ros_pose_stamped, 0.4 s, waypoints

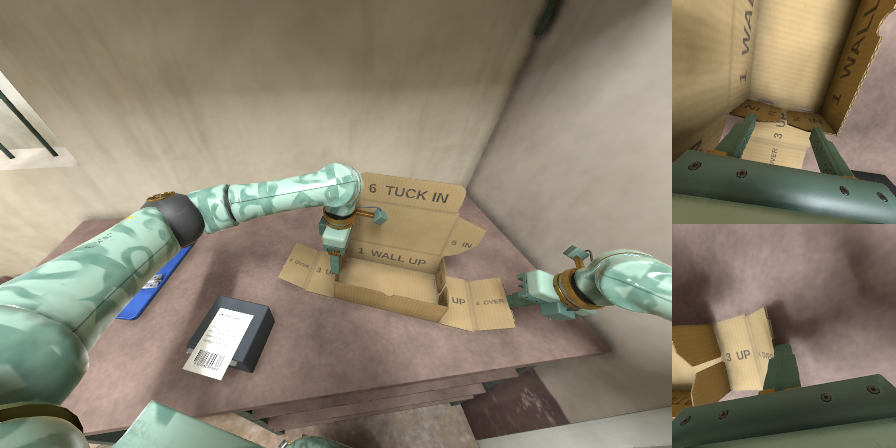R 498 -298 897, 27 26 -93, 1 -96 -27, 0. L 492 107 935, 1 -1 -100, -100 0 -1, 72. Base. Head 15 43. Camera 144 21 1377, 71 20 -68, 27 -96 0
right_pose: {position: {x: 0.4978, y: -0.2980, z: 0.8972}, orientation: {x: -0.981, y: 0.016, z: -0.136, w: 0.135}}
right_gripper: {position: 0.0000}
left_pose: {position: {x: 0.4919, y: 0.1070, z: 0.9348}, orientation: {x: 0.707, y: -0.707, z: 0.007, w: 0.001}}
left_gripper: {position: 0.0725}
base: {forward: 0.0000, left: 0.0000, turn_left: 0.000}
head: {pan: 0.270, tilt: 0.751}

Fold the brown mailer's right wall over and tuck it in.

right_pose: {position: {x: 0.4982, y: -0.2540, z: 0.9326}, orientation: {x: -0.960, y: 0.034, z: -0.163, w: 0.227}}
right_gripper: {position: 0.0220}
left_pose: {position: {x: 0.4926, y: 0.1077, z: 0.9235}, orientation: {x: 0.707, y: -0.707, z: 0.000, w: 0.008}}
left_gripper: {position: 0.0730}
base: {forward: 0.0000, left: 0.0001, turn_left: 0.000}
